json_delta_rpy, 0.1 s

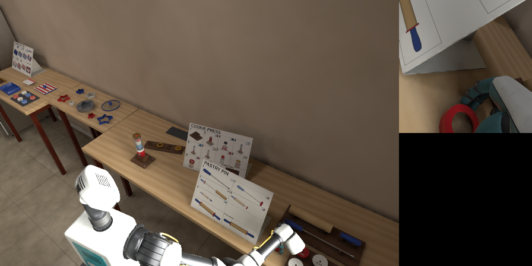R 461 -554 16, 0 -1 -100, 85 53 0, 64, tips 15 6 125, 23 86 126, 6 85 125, -10 40 66, -22 39 59. Base. Camera -330 -598 1380, 67 38 -64, 44 -89 -6

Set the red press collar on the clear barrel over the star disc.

{"arm": {"grip": 0.60, "index": {"index_x": 0.0, "index_y": -1.6, "index_z": 0.0}, "middle": {"middle_x": 0.0, "middle_y": -1.9, "middle_z": 0.0}}}
